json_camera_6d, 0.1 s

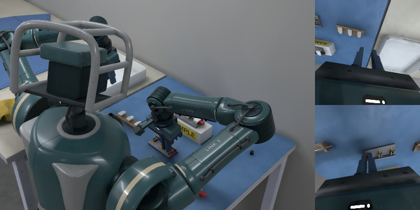R 30 135 1275, 11 72 68, -69 -44 58, 6. L -170 -95 1403, 11 73 68, -69 -43 58, 24. Base. Camera 903, 2 -81 -58
{"right": {"position": [0.030, 0.135, 1.275], "rotation": [-0.720, 0.530, -0.448, -0.686, -0.443, 0.578], "gripper": 0.006}, "left": {"position": [-0.170, -0.095, 1.403], "rotation": [-0.711, 0.537, -0.454, -0.694, -0.431, 0.576], "gripper": 0.024}, "base": [0.000, 0.000, 0.000]}

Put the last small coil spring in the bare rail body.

{"right": {"position": [0.031, 0.140, 1.279], "rotation": [-0.719, 0.530, -0.449, -0.687, -0.444, 0.576], "gripper": 0.006}, "left": {"position": [-0.169, -0.095, 1.403], "rotation": [-0.711, 0.537, -0.454, -0.694, -0.431, 0.577], "gripper": 0.024}, "base": [0.000, 0.000, 0.000]}
